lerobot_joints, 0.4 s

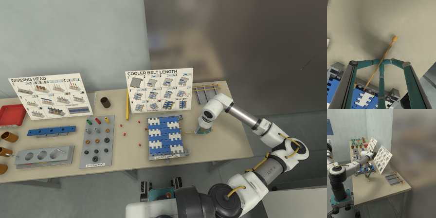R joints 72 70 -74 115 -97 90 45, 421 -281 31, 0 2 -100, -100 1 0, 3, tips 0 -11 200, 5 4 199, -5 4 199. Torso joints 364. Base. Head -6 60. Camera 68 -17 993, 49 -4 -87, -10 -99 -1
{"j1.pos": 71.8, "j2.pos": 69.6, "j3.pos": -73.9, "j4.pos": 114.6, "j5.pos": -97.1, "j6.pos": 89.7, "j7.pos": 44.8, "grip.pos": 1, "thumb_x.pos": 0.0, "thumb_y.pos": -10.6, "thumb_z.pos": 199.7, "index_x.pos": 5.2, "index_y.pos": 4.0, "index_z.pos": 198.6, "middle_x.pos": -4.7, "middle_y.pos": 3.8, "middle_z.pos": 199.0, "t1.pos": 364.2, "forward.pos": 0.0, "left.pos": 0.0, "turn_left.pos": 0.0, "pan.pos": -5.7, "tilt.pos": 60.2}

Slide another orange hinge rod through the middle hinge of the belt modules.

{"j1.pos": 72.1, "j2.pos": 63.4, "j3.pos": -73.9, "j4.pos": 115.9, "j5.pos": -98.3, "j6.pos": 91.5, "j7.pos": 52.4, "grip.pos": 0, "thumb_x.pos": 0.0, "thumb_y.pos": -4.6, "thumb_z.pos": 197.9, "index_x.pos": 1.2, "index_y.pos": 0.2, "index_z.pos": 196.6, "middle_x.pos": 1.3, "middle_y.pos": -1.0, "middle_z.pos": 196.1, "t1.pos": 364.2, "forward.pos": 0.0, "left.pos": 0.1, "turn_left.pos": 0.0, "pan.pos": -5.7, "tilt.pos": 60.2}
